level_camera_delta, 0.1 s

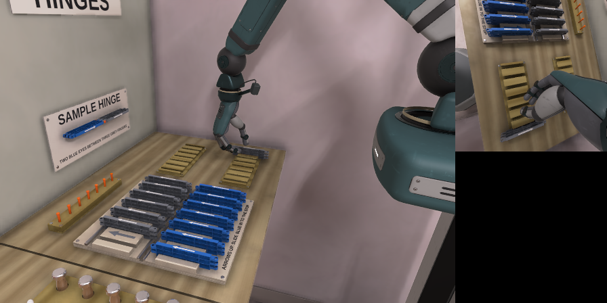R 52 339 803, 56 80 22, -74 60 -30, 14, tips 16 32 125, 24 61 126, 7 61 125. Base. Camera 414, 2 41 91, 100 -4 0

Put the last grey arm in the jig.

R508500526500461500499t500500500i500500500m500499500 B500500500
